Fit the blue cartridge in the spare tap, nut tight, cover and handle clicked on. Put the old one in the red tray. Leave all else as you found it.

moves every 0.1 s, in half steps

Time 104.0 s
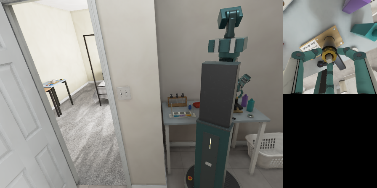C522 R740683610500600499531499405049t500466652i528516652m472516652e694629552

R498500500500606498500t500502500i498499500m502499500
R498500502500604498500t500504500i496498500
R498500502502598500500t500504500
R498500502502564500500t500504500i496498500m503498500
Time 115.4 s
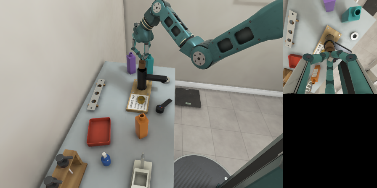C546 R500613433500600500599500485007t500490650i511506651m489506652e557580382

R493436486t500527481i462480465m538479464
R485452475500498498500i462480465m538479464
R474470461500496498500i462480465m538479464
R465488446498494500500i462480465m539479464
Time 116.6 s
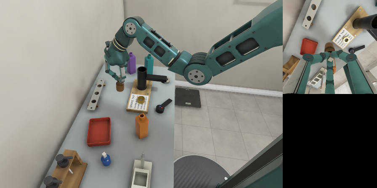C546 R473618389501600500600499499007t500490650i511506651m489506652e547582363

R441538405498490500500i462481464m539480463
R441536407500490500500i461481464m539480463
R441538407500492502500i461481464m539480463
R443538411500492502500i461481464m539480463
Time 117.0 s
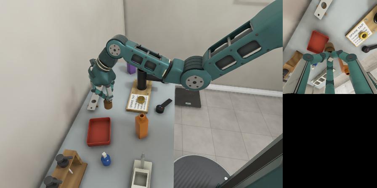C546 R460627370501600500600499506007t500490650i511506651m489506652e541581355

R448538417500492502500i461481464m539480463
R458540430500494502500i461481464m539480463
R471550450500496502500i461481464m539480463
R482556471i461481464m539480463
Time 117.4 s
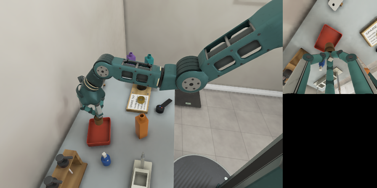C546 R452637356501600500599499510007t500490650i511506651m489506652e535577349

R493550490i461481464m539480463
R498536498t500525483i461481464m540480463
R500518500i461481464m540480463
R502506500i461481464m540480463
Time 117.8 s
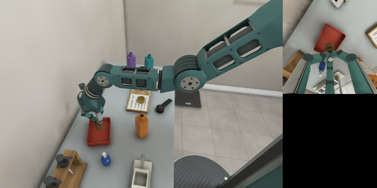C546 R451643356501600500600499510007t500490650i511506651m489506652e533576349

Ri461481464m540480463
Ri461482464m540480463
Ri461482463m540480462
Ri461482463m540481462
Ri461482463m540481462
Ri461482463m540481462
R498500500500498500500i461482463m540481462
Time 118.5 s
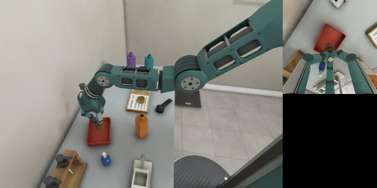C546 R451643356500600500600500510007t500490650i511506651m489506652e534576349

Ri461482463m540481462
Rt500524484i460482463m540481462
Ri460482463m540481462
Ri460482463m540481462
Ri460482463m540481462
R500506500i460482463m540481462
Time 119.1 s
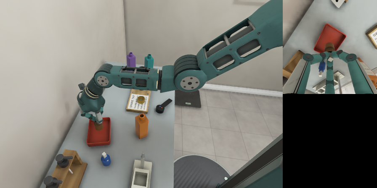C546 R451643356500600500599500511007t500490650i511506651m489506652e533576349

R500518500i460482463m541481462
R500528500i460482462m541481461
R502538500i460482462m541481461
R500538500i460482462m541481461
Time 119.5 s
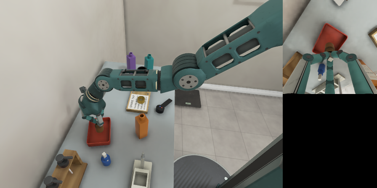C546 R451649356501600500599499511007t500490650i511506651m489506652e532574349

R500530500i460482462m541481461
R500520500i460482463m541481461
R500516500i460482463m541481461
R500510500t500523485i460482463m541481461
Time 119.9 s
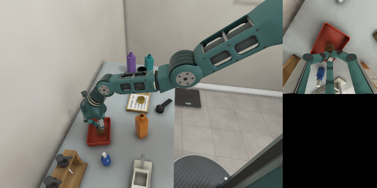C546 R451655356501600500599499511007t500490650i511506651m489506652e529572349

Ri460482462m541481461
Ri460482462m541481461
Ri460482462m541481461
Ri460482462m541481460
Ri460482462m541481460
R502502500i460482462m541481460
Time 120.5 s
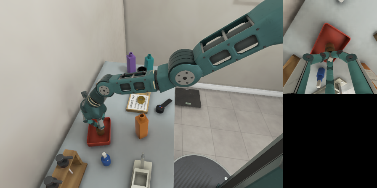C546 R451655356500600500599500511007t500490650i511506651m489506651e529571349

Rt500512493i476490484m525489483
Rt500499500i499500500m501500500
Ri501500500m499500500
Rt500499500i501500500m499501500
Rt500499499i501500499m499500499
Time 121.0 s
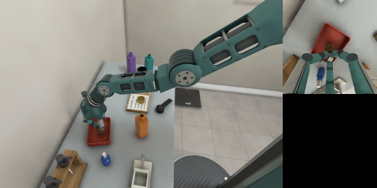C546 R451655356500600500599500511012t500488651i513508652m487508652e529571350

Rt500498499i501501499m499501499
Rt500492501i505503500m495503500
R500500500t500491502i506504501m493504501
Rt500493502m495503501
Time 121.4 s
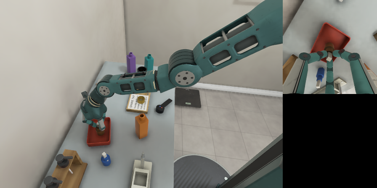C546 R451655356501600500599499511022t500481651i517510652m483510652e529571349

Ri502501501
hold
R500496500t500496500i503502500m497502500
R500482500t500493500i506503500m494503500
